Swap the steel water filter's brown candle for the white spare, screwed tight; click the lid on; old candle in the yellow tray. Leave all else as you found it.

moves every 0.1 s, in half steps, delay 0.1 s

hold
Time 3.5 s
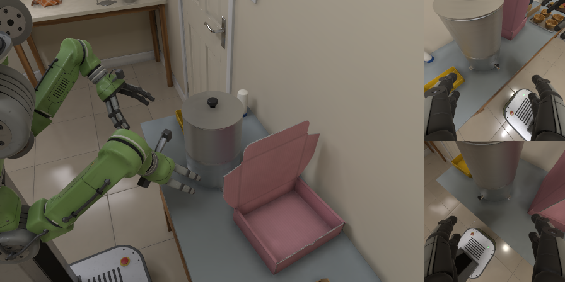C543 R475660390522583552588505453126t518426647i518574647m482574647r482426647e399650339 L442660454564573476460504408126t518574647i518426647m482426647r482574647e363647412

hold
Le502508504
hold
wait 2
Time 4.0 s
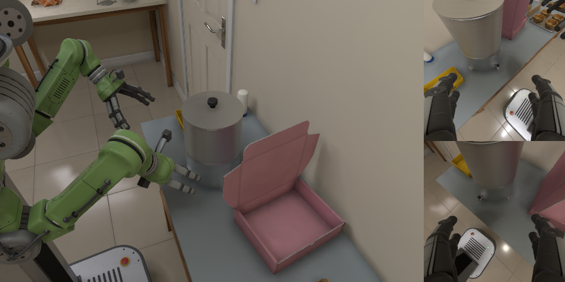C543 R475661390522583552588506453126t518426647i518574647m482574647r482426647e400651339 L442660454564573476460504408126t518574647i518426647m482426647r482574647e364648412

hold
B500502498
B499508491
B497516480
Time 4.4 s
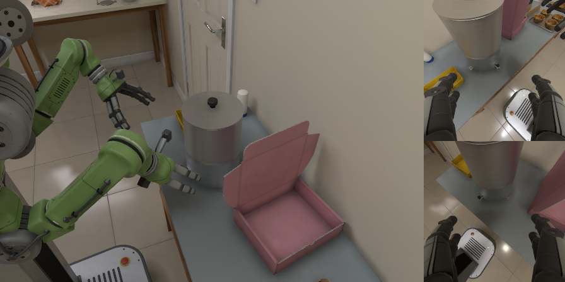C543 R475660389522583552588506453126t518426647i518574647m482574647r482426647e400650339 L442660454564573475459504409126t518574647i518426647m482426647r482574647e364648413

B495526469
L493500507 B494535459
B493543450
B493549442
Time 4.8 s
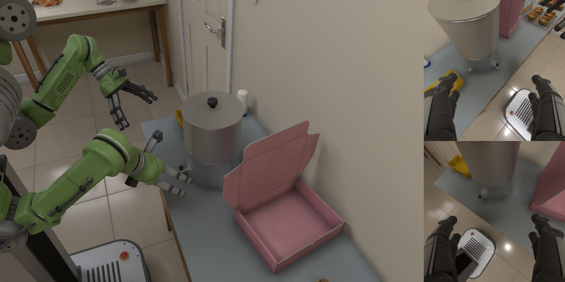C543 R469661390527583549583506444126t518426647i518574647m482574647r482426647e390651346 L443660458561573469450505413126t518574647i518426647m482426647r482574647e361648423

B493555435
B493558431
B492561427
B492562426
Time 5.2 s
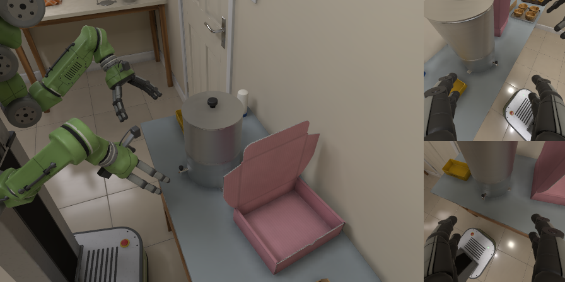C543 R456660394537583542570505428126t518426647i518574647m482574647r482426647e371650366 L444660465553573457434504425126t518574647i518426647m482426647r482574647e357648446

B492563425
B492561427
B492558431
B493554436
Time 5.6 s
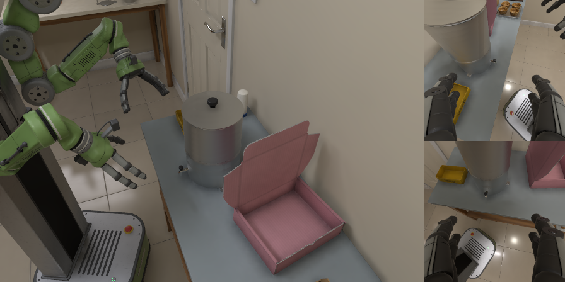C543 R443660401546583533552505415126t518426647i518574647m482574647r482426647e354650393 L447660473542573446419504442126t518574647i518426647m482426647r482574647e358648474

B494549442
B494542450
B494534459
B496525470
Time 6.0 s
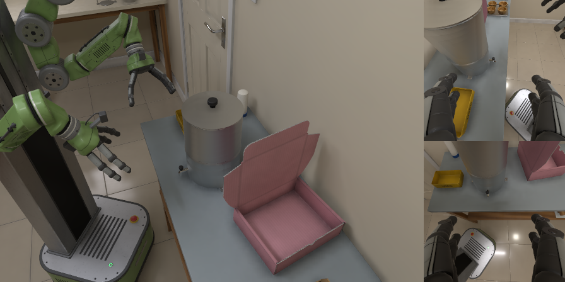C543 R435660409550583524537505407126t518426647i518574647m482574647r482426647e345650416 L452660479532573440410504457126t518574647i518426647m482426647r482574647e364648496

B497516480
B498507491
hold
hold
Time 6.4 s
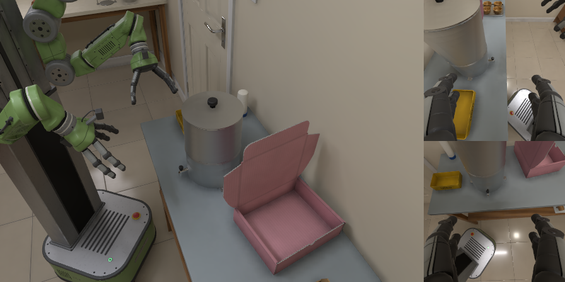C543 R433660410552583522532505405126t518426647i518574647m482574647r482426647e343650426 L453660480529573438408504462126t518574647i518426647m482426647r482574647e367648504

hold
hold
hold
R518488510502500501500t500502500i500499500m500499500r500501500 L518500510509514487500t500498500i500502500m500502500r500498500
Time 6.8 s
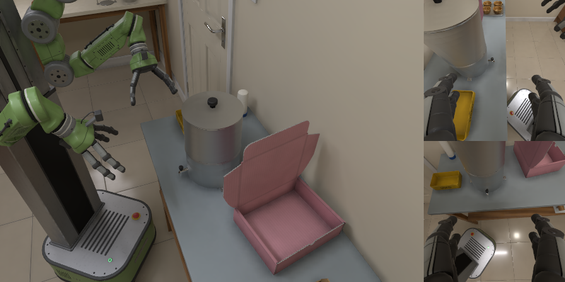C543 R433660410552583522532506405126t518426647i518574647m482574647r482426647e343650425 L453660479529573438408504461126t518574647i518426647m482426647r482574647e367648503

R538478511503500502500t500507500i500493500m500493500r500507500 L537498513520530470500t500493500i500507500m500507500r500493500
R562474508507502504500t500512500i500488500m500488500r500512500 L559496516530544455500t500488500i500512500m500512500r500488500
R580472506510504507500t500511500i500489500m500489500r500511500 L575496522540556445500t500489500i500511500m500511500r500489500
R593470510510504507500t500509499i500490499m500490499r500510499 L582494529549562439500t500491500i500511500m500511500r500489500
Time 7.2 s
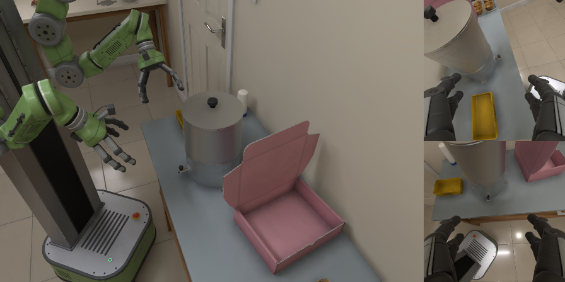C543 R445655412549583525530511405110t518437647i518563647m482563647r482437647e359651417 L465660484534576444408539497110t518563647i518437647m482437647r482563647e379652507

R596468515508506506500t500506500i500489500m500489500r500511500 L585490536554566435500t500494500i500511500m500511500r500489500
R596466522507508507500t500505500i500489500m500489500r500511500 L580484542557568437500t500495500i500511500m500511500r500489500
R593464527505510506500t500505500i500488500m500488500r500512500 L572478544560566440500t500495500i500511500m500511500r500489500
R586462537503514507500t500506500i500489500m500489500r500511500 L564474541564566445500t500494500i500510500m500510500r500490500
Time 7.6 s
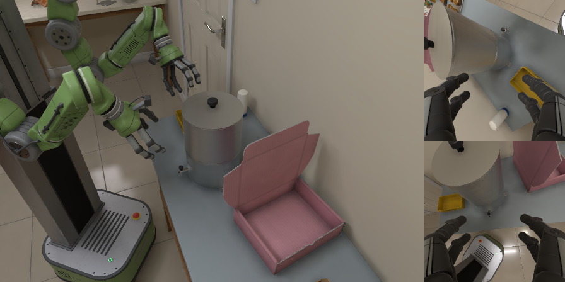C543 R464649416546585527525517405093t518444647i518552647m482552647r482448647e377648412 L481657491544578455441563551093t518556647i518448647m482448647r482552647e391655509

R579460547497518508500t500508500i500489500m500489500r500511500 L557472537568568450500t500492500i500504500m500504500r500496500
R570456560493524507500t500508500i500495500m500495500r500505500e574452531 L554470532571572456500t500492500i500504500m500504500r500496500
R561456570489528505500t500509500i500495500m500495500r500505500e558442542 L547468527572574462500t500499500i500506500m500506500r500494500e566496506
R557458570491532506500t500509500e557438548 L542466524572574469500t500487499i500526496m500526496r500473496
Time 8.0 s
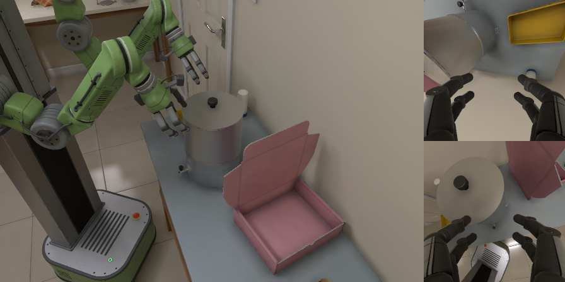C543 R484640429543589516506515401072t518454647i518542647m482542647r482458647e399636417 L496651500553580471510528596076t518548647i518456647m482456647r482544647e408654511

R557460565496532509500t500501500i500492499m500492499r500508499e567440548 L538466519573576475500t500499500i500501500m500501500r500499500
R562462554503528509500t500515498i500473494m500473494r500527494e572442539 L536466515573578482500t500495500i500502500m500502500r500498500
R562470540506524509500t500503500i500501500m500501500r500499500e569446527 L534468511572580486500t500502500i500487501m500487501r500514501
R549478528505516506500t500502500i500506501m500506501r500494501 L534468506567578490500
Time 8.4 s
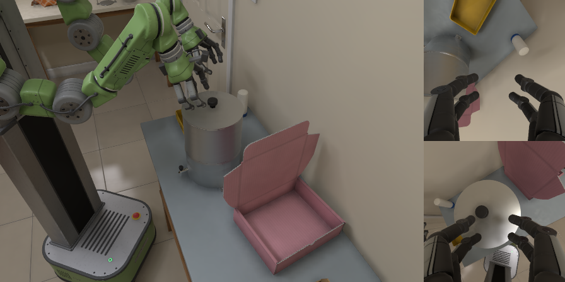C543 R496633440539592508486514402048t518463646i518527645m482527645r482473645e411626424 L504645504553583483558479579065t518543647i518463647m482463647r482537647e419652511

R528484524505510503500 L529470503562572494500i500494500m500494500
R509490511 L522470503557568498500
L518472502552564502500
L513478502539550503500
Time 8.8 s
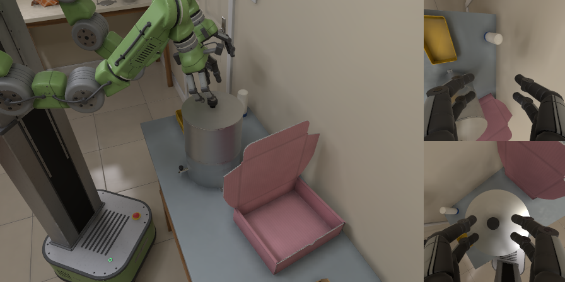C543 R502630444536593507479516404061t518461647i518538647m482538647r482462647e419619427 L511639505549587494586453520071t518543647i518457647m482457647r482544646e431645509

L510484500528536502500
R498500499 L506490499514520500500
hold
hold
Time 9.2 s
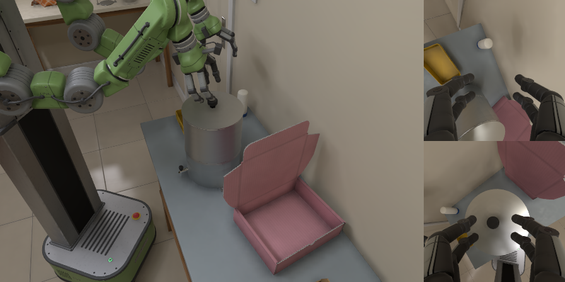C543 R502630444537593507479516404061t518461647i518538647m482538647r482462647e419619427 L513637506547588498588453492071t518543647i518457647m482457647r482544646e433639508

hold
hold
L494498498
R495498497
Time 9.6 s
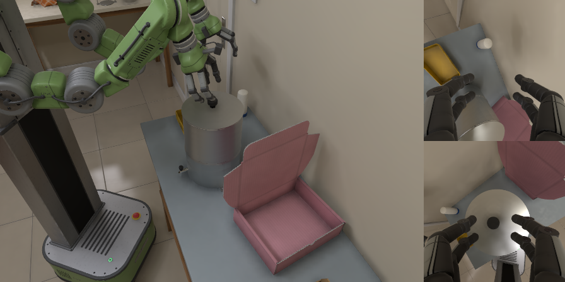C543 R502630444537593507479516404061t518461647i518538647m482538647r482462647e419619427 L513637506547588498588453492071t518543647i518457647m482457647r482544646e433640508

R493498496
hold
hold
R496498499501500503500t500501500i500499500m500499500r500501500 L497498498503502499500
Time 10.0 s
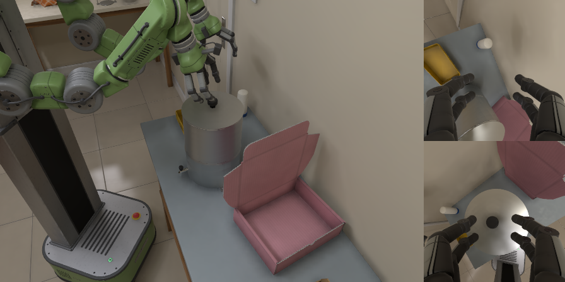C543 R501630444537593507479516404061t518461647i518538647m482538647r482462647e418619427 L513637506547588498588453492071t518543647i518457647m482457647r482544646e433640508

R499502502499500509500t500505500i500495500m500495500r500505500 L497498498510516500500
R503506502496500517500 L497496498517532500500
R508510506496500524500t500505500i500495500m500495500r500505500 L497498501526550501500
R509514508495500528500t500505500i500495500m500495500r500505500e534438511 L497498501532560500500
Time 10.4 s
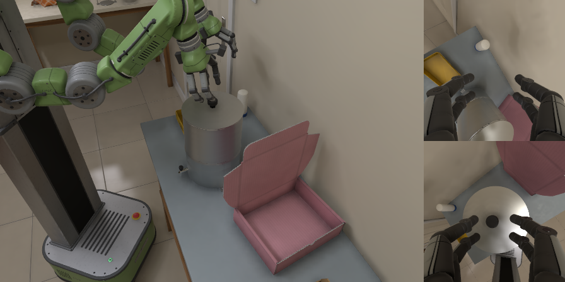C543 R502631445525597505477511403052t518466647i518534647m482534647r482466647e423613428 L513637506547588499583456466071t518543647i518457647m482457647r482544646e433639508

R506520509494500530500t500505500i500495500m500495500r500505500e534434511 L498498499528554497500
R504524508493500529500t500505500i500495500m500495500r500505500 L497496498523542499500
R504528505494500523500t500505500i500495500m500495500r500505500e529458507 L496498499513522499500
R501528503497500515500t500505500i500495500m500495500r500505500
